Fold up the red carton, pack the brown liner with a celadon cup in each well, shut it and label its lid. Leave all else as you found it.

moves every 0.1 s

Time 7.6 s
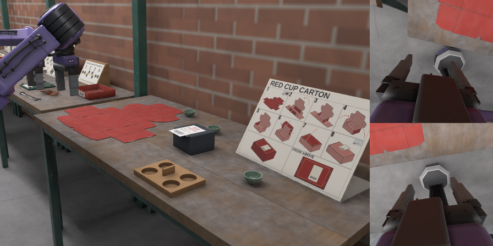C518 R394578562500600500567500426094e420516482 L332592644500600500567500426094e255540611

hold
R500498500 L500498500
R500494500e500494500 L500494500e500494500
R500487500e500487500 L500487500e500487500
R500479500e500479500 L500479500e500479500
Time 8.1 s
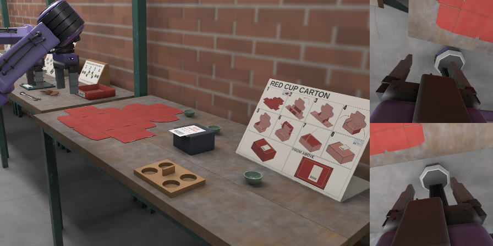C518 R394575562500600500567500426094e420514482 L332589644500600500567500426094e255538611

R500473499e500475499 L500472499e500474500
R500468499e499472499 L500468499e500471499
R500469500e499472499 L500470500e500472500
R500470500e499472500 L500471500e500472500
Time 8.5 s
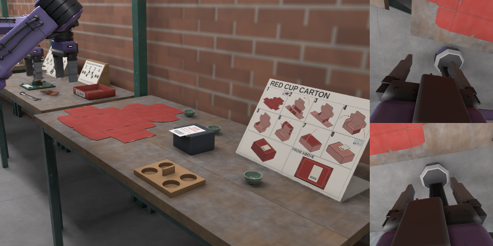C518 R394566562500600500567500426094e420505481 L332580644500600500567500426094e255529611

R500473500e500473500 L500473500e500473500
R500473500e500473500 L500473500e500473500
R500474500e500474500 L500473500e500473500
R500474500e500474500 L500473500e500474500
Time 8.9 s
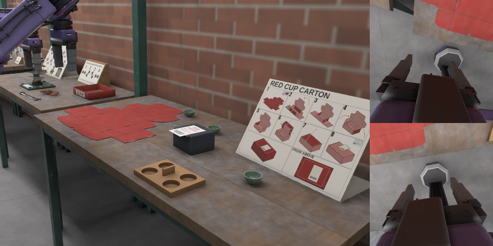C518 R394555562500600500567500426094e419496482 L332569644500600500567500426094e255519611

R500474500e500474500 L500473500e500474500
R500474500e500474500 L500475500e500474500
R500475500e500474500 L500476500e500475500
R500476499e500475500 L500476500e500475500
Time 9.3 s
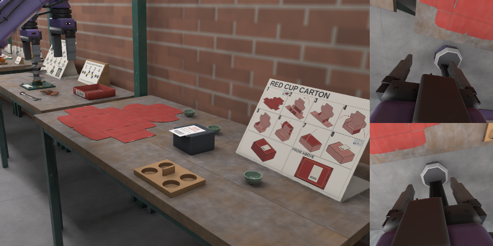C518 R394546562500600500567500426094e419487482 L332561644500600500567500426094e255510611

R500475499e500475500 L500475499e500475500
R500475499e500475500 L500474499e500475500
R500476500e501475500 L500476499e500475500
R500481500e502476501 L500480500e499477501
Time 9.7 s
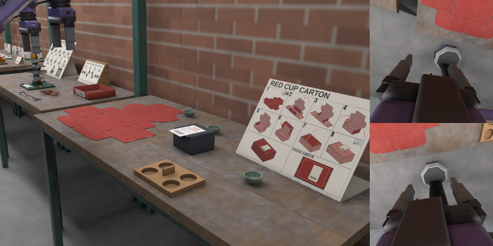C518 R394538562500600500567500426094e419478481 L332552644500600500567500426094e255502611

R500488500e502483501 L500488500e499484501
R500494500 L500494500
hold
hold
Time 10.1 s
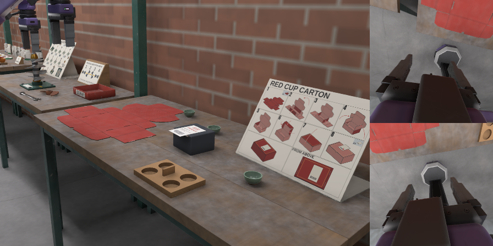C518 R394536562500600500567500426094e420474482 L332550644500600500567500426094e255498612

hold
R501500500500500499500
R502504500500498496500
R505510500500496490500
R509516500499494484500
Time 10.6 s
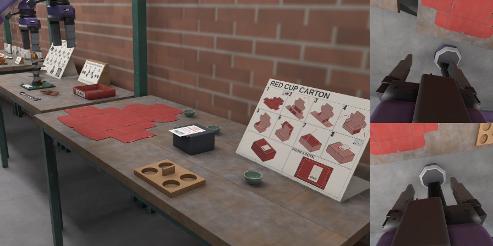C518 R395538562507600500569496428094e419473482 L332550644500600500567500426094e255498612

R513520501499491477500
R518521502499488471500
R522522502500483466500
R526520504500479461500e472486517
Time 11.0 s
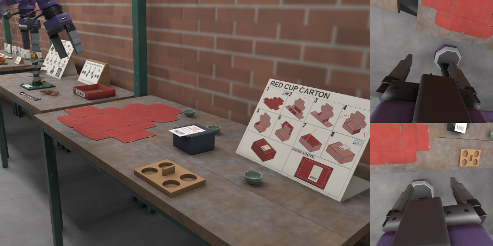C518 R402545562540592503573470439094e412469487 L332550644500600500567500426094e255498612

R528516505499475458500
R527511508498470455500
R524507512498466455500
R512506525504462461500
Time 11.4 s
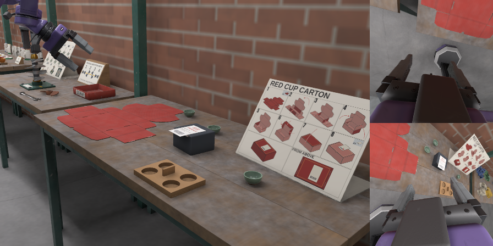C518 R411549566576561523565432465094e400464493 L332550644500600500567500426094e255498612

R492509542514460477500e469495515
R469516553521460497500e481500512
R449523553521461514500e489503509
R435531542515463525500e497505508
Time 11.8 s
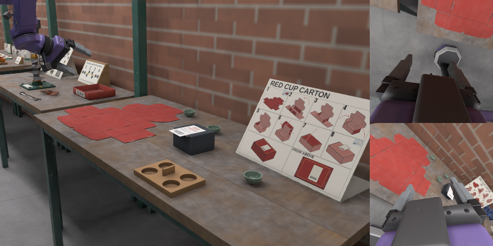C518 R401555583558547567574435481094e392464498 L332550644500600500567500426094e255498612

R427537526507464530500e499505507
R424544506498466532500e500505507
R426549487489469531500e500505507
R433553468481472529500e501505506
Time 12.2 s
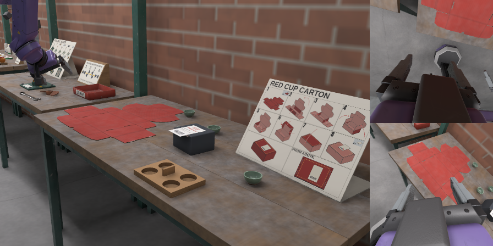C518 R375570585510561579593466515094e391465501 L332550644500600500567500426094e255498612

R443555453474476524500e501506506
R456554440469481519500e501506506
R470551432466485513500e501506506
R484545429465489507500e501505506
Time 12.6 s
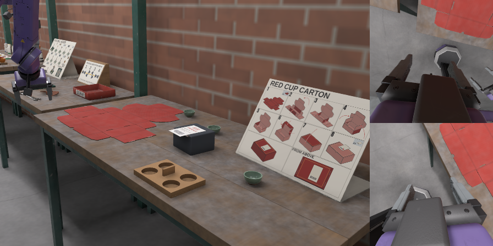C518 R361588565479583552591496542094e390467504 L332550644500600500567500426094e255498611

R497540429465492501500
R507533433468495496500
R515527439471497493500e499504505
R519520446475498491500e500504504
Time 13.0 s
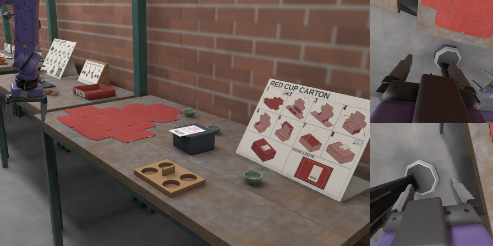C518 R362598545480596521588509547094e389468506 L332550644500600500567500426094e255498612

R522515455479499490500e502504503
R521511464484500490500e500503503
R518507473488500491500e499503503
R514505481492500493500e499502502
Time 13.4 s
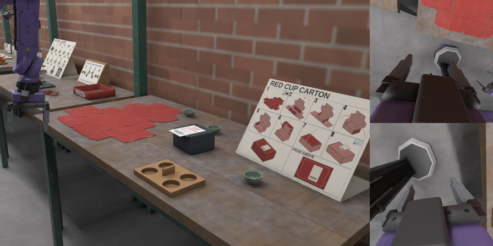C518 R369603532490600500589509545094e390470506 L332550644500600500567500426094e255498612

R509502489495500495500e499501501
hold
R501500498
hold
hold
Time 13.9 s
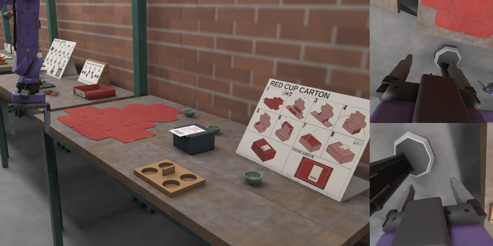C518 R372604529495600496589507545094e390470507 L332550644500600500567500426094e255498611

R500500500500500500460 L512508487499495501460
R500500500500500500460 L524517473499490502460
R501500500500500500460 L538526458498484503460
R502500499500500500460 L545531450498481503460e542475505
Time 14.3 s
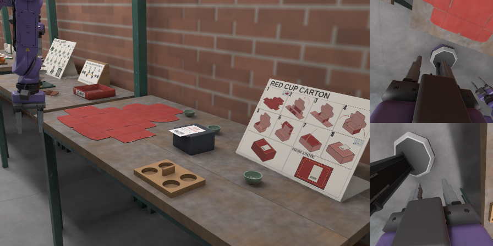C518 R371604529495600496589506545037e390470507 L341556635498600499576501435034e260493612

R501500499500500500460 L550533445497479504460e552476505
R500500499500500500478 L551535443497478503481e559480504
R500500500 L551535443497478503500e564483500
L550535443497478503500e567487497
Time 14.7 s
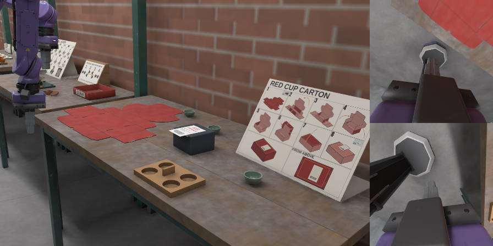C518 R372604529495600495589506545000e389470507 L358568616493600495590504456000e280485613

L551535443497478503500e570493493
L551534443497478503500e570499490
L551534443498479502500e569505486
L549533445498480502500e566509483
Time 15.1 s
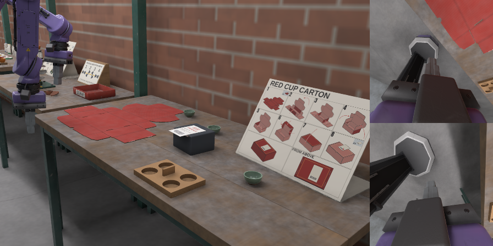C518 R372604529495600496589506545000e389470507 L373578599491599490597507477000e304484610

R500500500 L545530450498481502500e558512481
L539526456497483502500
L532521465498486501500
R500500499 L525516473498490500500
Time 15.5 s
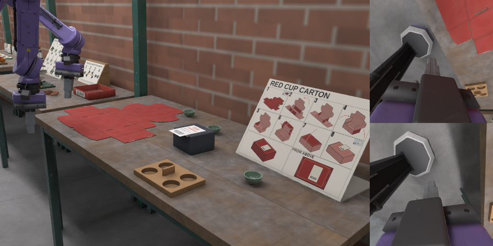C518 R372604529495600496589506545000e390470507 L387588583489598486599510497000e323488603

L515510484499494500500
L507504492
hold
hold
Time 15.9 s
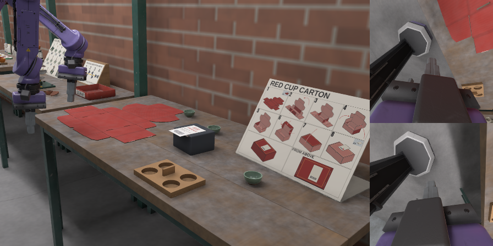C518 R372604528495600496589506545000e390470507 L391590579490598485599511502000e328490601

R500500500
hold
Re506502500
Re512503499
hold
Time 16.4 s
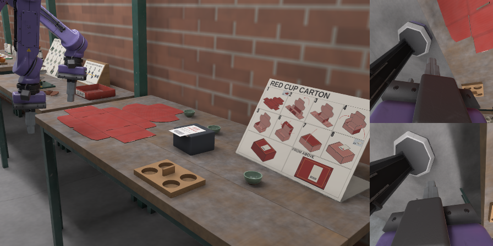C518 R372604528495600495589507545000e391470507 L391590579490598485599510502000e327490601

hold
hold
hold
B499500505
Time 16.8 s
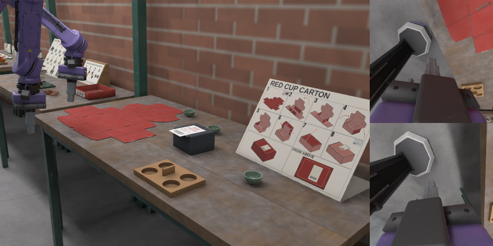C518 R372604529495600496589507545000e393471506 L391590579490598485599510502000e328489601

B496500518
R500500500500499500500 B492500536
L498499501 B488499553
R497499501 L497499501500499499500 B485499565
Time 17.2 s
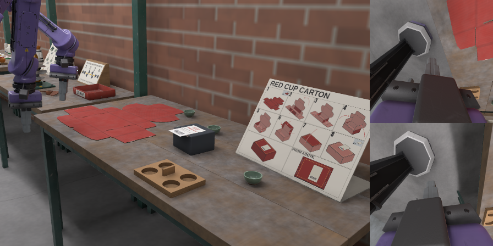C518 R366604532495600495583507555000e389471511 L379590584492598484599510513000e316489600

L497499501 B483499571
B483499571
B485499567
B487499558
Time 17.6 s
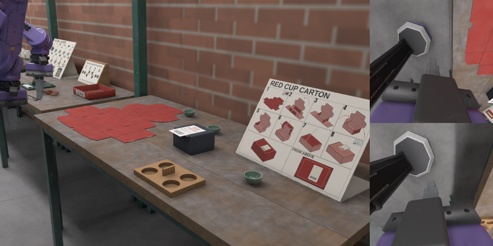C518 R352604537497600494571506570000e380471521 L355590590496598483594510533000e290489593

B490500543
B494500525
B499500512
R502501500 L503501499 B507500512
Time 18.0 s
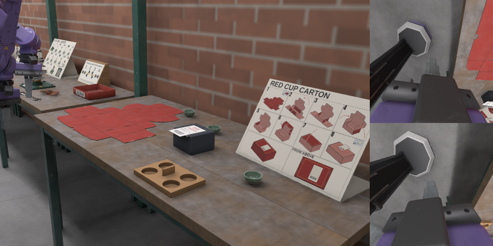C518 R347604538497600494566506575000e375471524 L346590591497598482592509539000e280489589

R502501500 L503501500 B516500523
L501501502 B526501538
B535501552
B542502563
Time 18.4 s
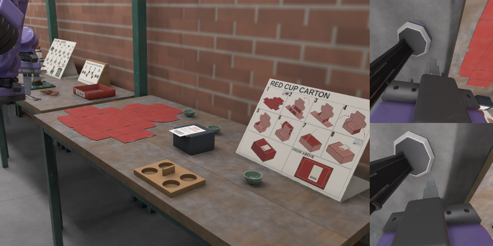C518 R346604549497600494559506580000e374471539 L341590602499598482588510547000e274489594

R499500502 B548503572
L499500501 B552504579
B554504580
R499500501 B554504580
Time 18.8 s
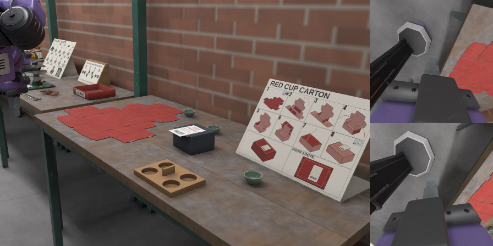C518 R339604575499600493541507591000e368471571 L322590626502598482576510565000e258489604

B553504579
L499500499 B551504575
B546503567
B539502557
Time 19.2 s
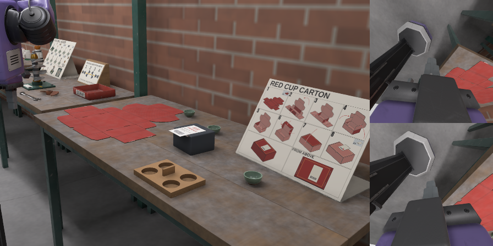C518 R324604601501600493519507598000e356471601 L296590647507598483559510580000e241489610

L501499498 B531502546
B523501534
L502499498 B513501519
B505500504
